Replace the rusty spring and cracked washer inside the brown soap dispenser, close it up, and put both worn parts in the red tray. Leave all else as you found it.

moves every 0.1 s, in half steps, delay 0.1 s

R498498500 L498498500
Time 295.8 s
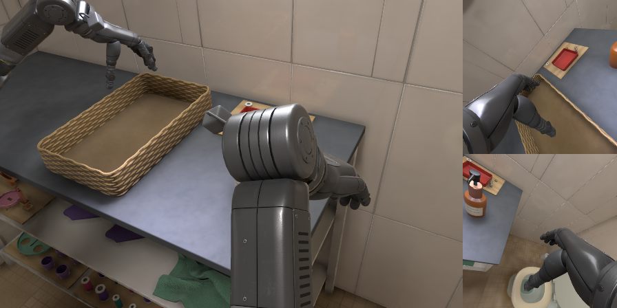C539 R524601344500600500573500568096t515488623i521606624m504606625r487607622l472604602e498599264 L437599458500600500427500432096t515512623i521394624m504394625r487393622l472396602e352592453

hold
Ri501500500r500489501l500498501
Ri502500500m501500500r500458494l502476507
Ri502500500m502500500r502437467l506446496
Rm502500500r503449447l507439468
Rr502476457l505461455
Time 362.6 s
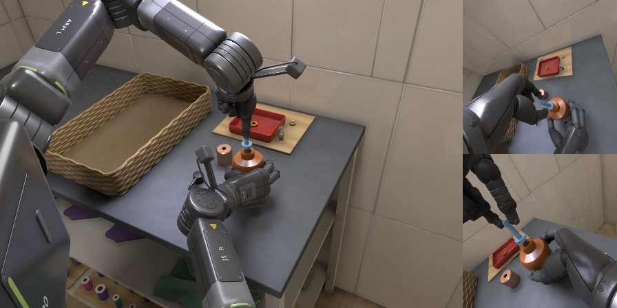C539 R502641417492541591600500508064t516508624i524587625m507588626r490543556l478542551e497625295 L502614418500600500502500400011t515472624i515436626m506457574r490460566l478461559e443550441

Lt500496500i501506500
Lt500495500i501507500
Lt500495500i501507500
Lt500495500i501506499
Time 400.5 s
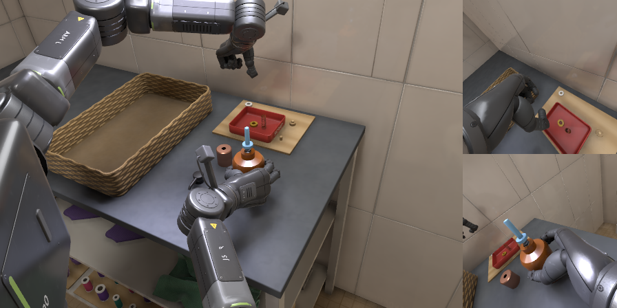C539 R502641417492542591600500508064t516508624i524587625m506588625r490543556l478542551e497625295 L503618490516598513557502418020t516478606i517428608m506457574r490460566l479461559e432561448

L505564583503482492500i500500499
L506582565503486494500
L508590543503492494500
L508588523502496496500
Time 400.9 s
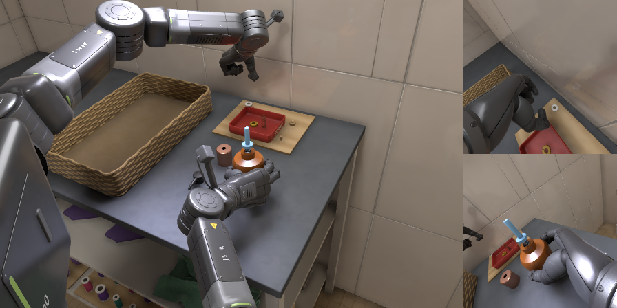C539 R502641417492542591600500508064t516508624i524587625m506588625r490543556l478542551e497625295 L503633506518597517567500426020t516477606i517428607m506457575r490460566l479461559e440569447

L507576511
L504556502
L502536498
L500518498
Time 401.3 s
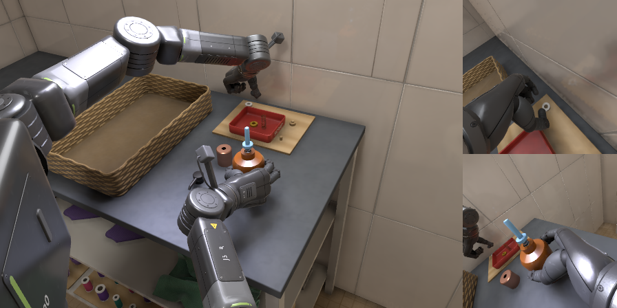C539 R502641417492542591600500508064t516508624i524587625m506587625r490543556l478542551e497625295 L504647509519597518568500426020t516477606i517428607m506457575r490460566l479461559e446577445

hold
hold
hold
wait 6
L498514498
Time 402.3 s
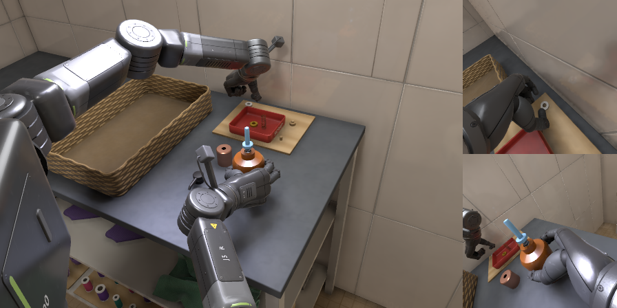C539 R502641417492542591600500508064t516508624i524587625m506587625r490543556l478542551e497625295 L504649509519597518568500426020t516477606i517428607m506457575r490460566l479461559e446579445

L500530500
L500538500
L500534500
L498524498
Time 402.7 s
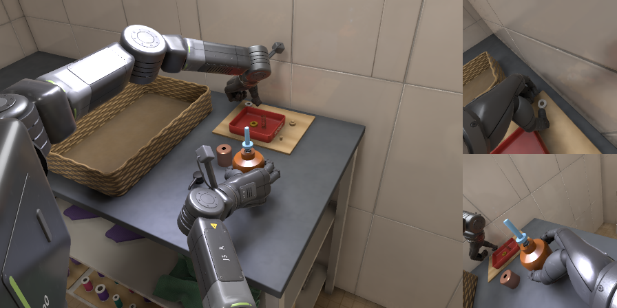C539 R502641417492542591600500508064t516508624i524587625m506587625r490543556l478542551e497625295 L505655509519597518568500426020t516477606i517428607m506457575r490460566l479461559e448582444

L498514498
L498504498
hold
hold
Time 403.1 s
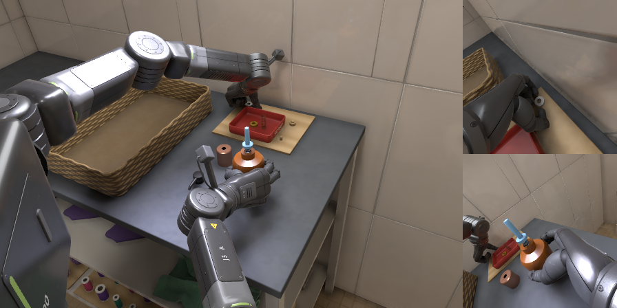C539 R502641417492542591600500508064t516508624i524587625m506588625r490543556l478542551e497625295 L505659510519597518568500426020t516477606i517428607m506457575r490460566l479461559e449584443

L498498498500504500500t501496501i501504501
L498498498502508502500e496492502
L498498498502508502500i500505500
Lt500497500i500505500
Li500505500
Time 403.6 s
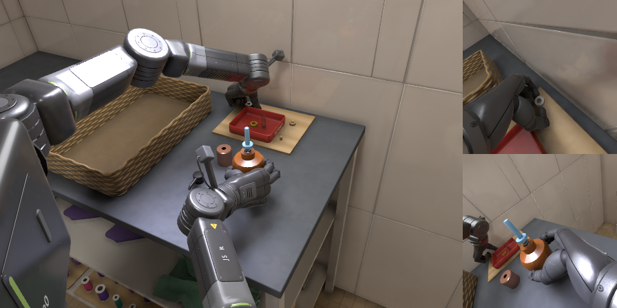C539 R502641417492542591600500508064t516508624i524587625m506588625r490543556l478542551e497625295 L505659509519597517565501424016t517475607i518432608m506457575r490460566l479461559e449583443

Lt500497500i501505500
Lt500496500i501505500
Lt500496500i501505500
Lt500500499i500501499
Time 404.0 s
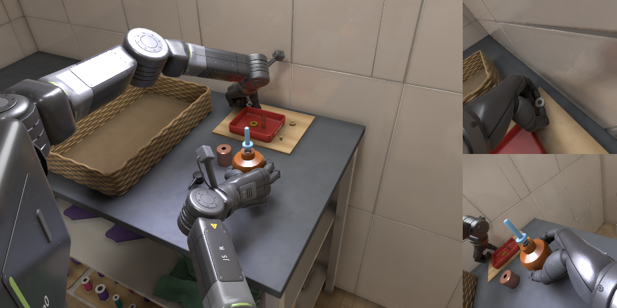C539 R502641417492542591600500508064t516508624i524587625m506588625r490543556l478542551e497625295 L505659509519597517564501423011t518473607i518438608m506457574r490460566l479461559e449583443

L496496500t500497499i500502498m500500498r500500499l500500499
L496486500t500495498i500504497m500500497r500500497l500500497
L498468500m500500497
L500444498t500498499i501505499m500500497r500500497
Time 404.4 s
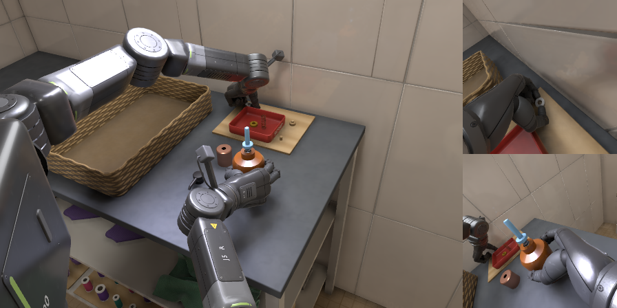C539 R502641417492542591600500508064t516508624i524587625m506588625r490543556l478542551e497625295 L505658510519597517564501423009t518472606i518438608m506456573r490460565l479461558e448583444

L498426496t500500499i501504499m500500497r500500497l501499498
L499406494m500500497
L499390492t499499499r500499498l500499498e473448508
L497386484500502500500
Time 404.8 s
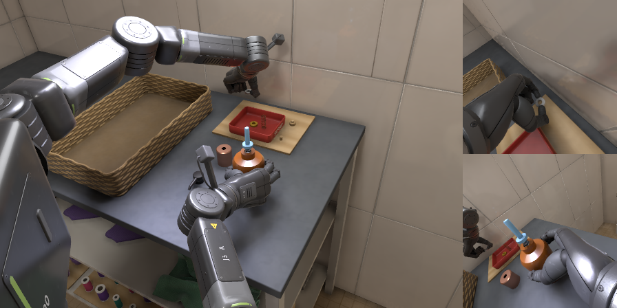C539 R502641417492542591600500508064t516508624i524587625m506588625r490543556l478542551e497625295 L505644509519597517564501423009t518472606i518438608m507456569r490460561l479460555e444576446

L496386474500506500500
L496394459500510500500
L497402444500512500500
L495424423500514500500t500498499i500505498m500500499e455470508
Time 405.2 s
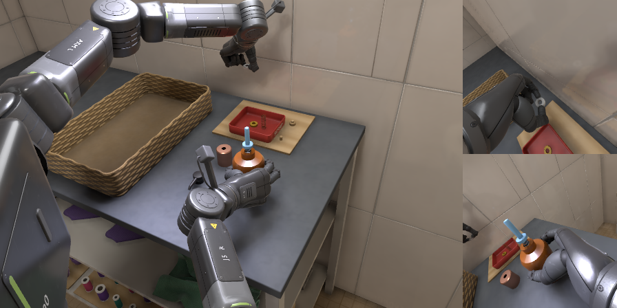C539 R502641417492542591600500508064t516508624i524587625m506588625r490543556l478542551e497625295 L504622505520596517561501421009t518472607i518438608m507456568r490459560l479460554e437566448

L494448407500518500500t500497498m500499498r500499499l500500499
L493472395500522500500i501505497r500499498
L494486387498524500500t500497498i501506497m500500497r500499497l500499498
L494494383498524500500m500500497
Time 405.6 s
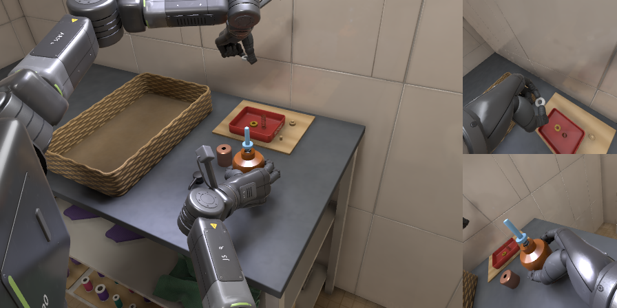C539 R502641417492542591600500508064t516508624i524587625m506588625r490543556l478542551e497625295 L504610487522596515551501414009t518471607i518438609m507456566r490458559l478460554e427562449

L496496385498524502500r500499498l500499498e482496502
L496496385498524502500m500499498e492490499
L496494385498524502500
L496494385498524500500
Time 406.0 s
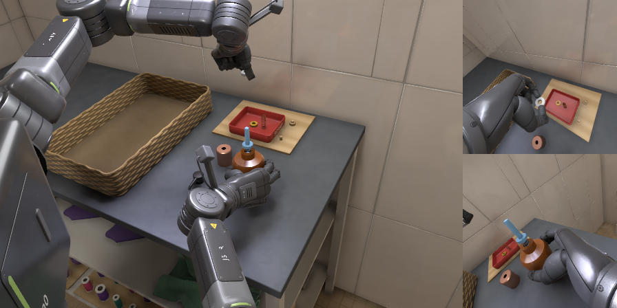C539 R502641417492542591600500508064t516508624i524587625m506588625r490543556l478542551e497625295 L503609463524596510535501407009t518471607i518438608m507455563r490457557l478458551e424562450

L496494383498524500500
L494496383498524500500e521482492
L494494385498524502500
L495494393498522502500
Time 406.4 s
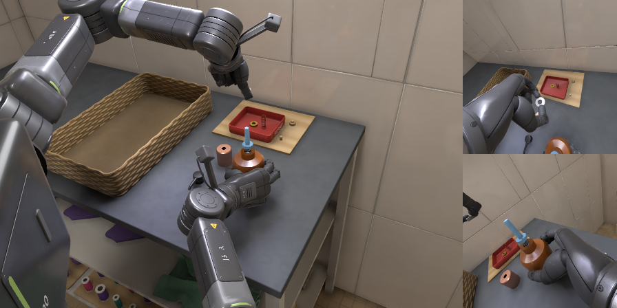C539 R502641417492542591600500508064t516508624i524587625m506588625r490543556l478542551e497625295 L502607440526596506519501402009t518471607i518438608m507455563r490457557l478458551e426559449

L496498405498520500500
L498508428498516500500
L498520450500510500500t499498498i501506497
L498524472500506500500t499499499i501504498m500500501l501500501
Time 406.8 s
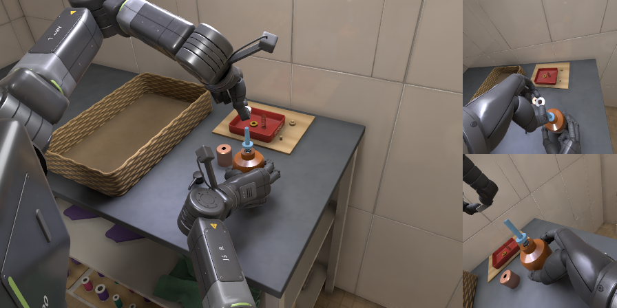C539 R502641417492542591600500508064t516508624i524587625m506588625r490543556l478542551e497625295 L502608421526596502505500400009t518471607i518438608m507455563r490457557l478458551e433556447

L499522488m500501503r500501502l501501502
Lt499500499m500501504
Lr500501503l500501502
Lm500500502
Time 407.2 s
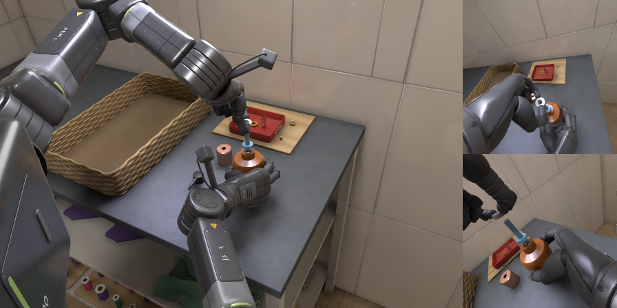C539 R502641417492542591600500508064t516508624i524587625m506588625r490543556l478542551e497625295 L502612418527596501503500400009t518471607i518438608m507456565r490458558l479459553e436557446

L500498498
hold
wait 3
L498506498
L498512500
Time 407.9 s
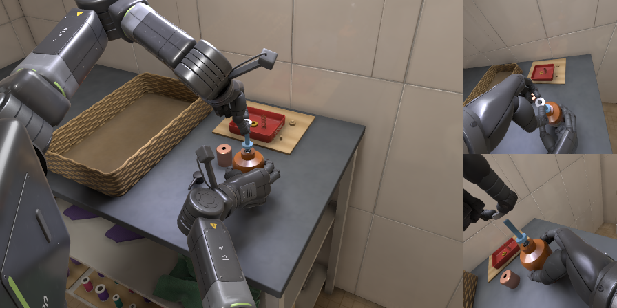C539 R502641417492542591600500508064t516508624i524587625m506588625r490543556l478542551e497625295 L502612418527596501503500400010t517472607i518439608m507456567r490458560l478460554e436557446

L500510500
L500506498
L500504498
L498504498e498498500
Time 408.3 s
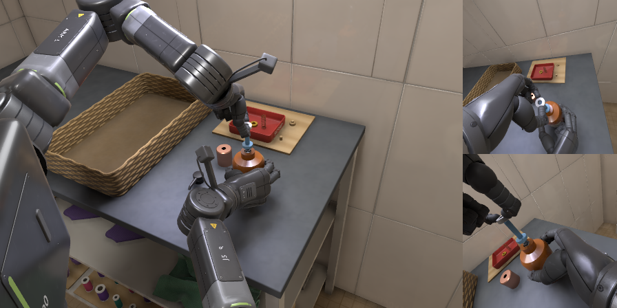C539 R502641417492542591600500508064t516508624i524587625m506588625r490543556l478542551e497625295 L502614418526596501503500400010t517472607i518439608m507456567r490458560l478460554e436558446

Le498494498
hold
hold
L500498498
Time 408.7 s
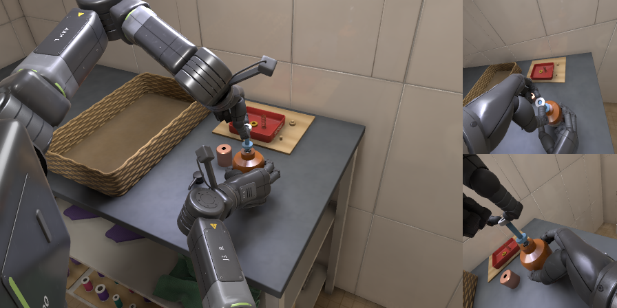C539 R502641417492542591600500508064t516508624i524587625m506588625r490543556l478542551e497625295 L502615418526596501503500400010t517472607i518439608m507456567r490458560l478460554e436557446

hold
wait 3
L500500498
hold
L500498498
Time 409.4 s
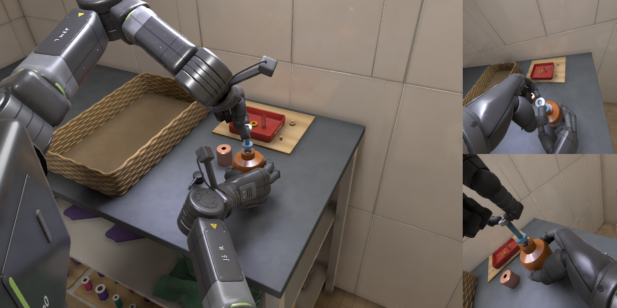C539 R502641417492542591600500508064t516508624i524587625m506588625r490543556l478542551e497625295 L502615418526596501503500400010t517472607i518439608m507456567r490458560l478460554e436557446

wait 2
L498514498
L498530498
L498538498
L500532500
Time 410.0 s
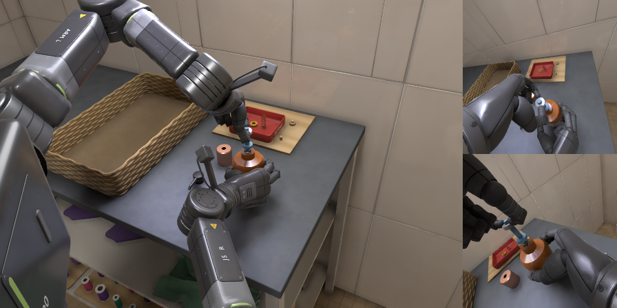C539 R502641417492542591600500508064t516508624i524587625m506588625r490543556l478542551e497625295 L502619418526596501503500400010t517472607i518439608m507456567r490458560l478460554e437559446

L500524500
L500516500
hold
hold
